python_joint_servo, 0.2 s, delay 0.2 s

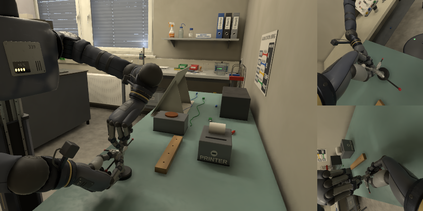R joints 55 47 -84 91 133 -23 51, 532 -44 929, -15 99 0, 70 11 -71, 4, tips 14 36 124, 24 54 125, 6 56 124, -10 43 56, -22 42 51. L joints 67 18 -66 75 95 -80 -59, 528 -10 962, 0 2 -100, 33 94 2, 3, tips 14 -37 125, 24 -57 126, 6 -54 125, -10 -43 56, -22 -42 51. Torso joints 735. Camera 853 -439 1244, -41 86 -29, 90 44 2
right.servo_j([0.956, 0.817, -1.458, 1.596, 2.329, -0.395, 0.893])
right.gripper.move(0.004)
right.move_thumb(0.014, 0.036, 0.124)
right.move_index(0.024, 0.054, 0.125)
right.move_middle(0.006, 0.056, 0.124)
right.move_ring(-0.010, 0.043, 0.056)
right.move_little(-0.022, 0.042, 0.051)
left.servo_j([1.171, 0.308, -1.158, 1.310, 1.663, -1.396, -1.028])
left.gripper.move(0.003)
left.move_thumb(0.014, -0.037, 0.125)
left.move_index(0.024, -0.057, 0.126)
left.move_middle(0.006, -0.054, 0.125)
left.move_ring(-0.010, -0.043, 0.056)
left.move_little(-0.022, -0.042, 0.051)
torso.move(0.735)

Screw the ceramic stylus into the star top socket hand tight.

right.servo_j([0.953, 0.817, -1.459, 1.593, 2.328, -0.396, 0.891])
right.gripper.move(0.000)
right.move_thumb(0.015, 0.050, 0.119)
right.move_index(0.022, 0.047, 0.122)
right.move_middle(0.006, 0.053, 0.123)
right.move_ring(-0.010, 0.043, 0.055)
left.servo_j([1.144, 0.384, -1.165, 1.473, 1.526, -1.259, -0.680])
left.gripper.move(0.007)
left.move_thumb(0.014, -0.035, 0.125)
left.move_index(0.024, -0.060, 0.126)
left.move_middle(0.006, -0.057, 0.125)
left.move_ring(-0.009, -0.043, 0.056)
left.move_little(-0.021, -0.041, 0.052)
